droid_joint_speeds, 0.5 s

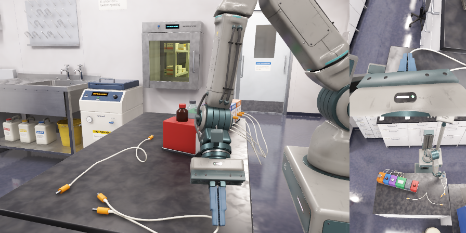R joints -5 33 10 140 -98 -37 12, 340 228 886, -13 65 -74, 98 21 1, 2. Torso joints 544. Base. Camera 319 667 1203, 24 -94 -24, -97 -25 1

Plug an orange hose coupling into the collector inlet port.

[0.00, 0.00, 0.00, 0.00, -0.01, 0.00, 0.01, 0.80, 0.000, 0.000, 0.000, 0.000]
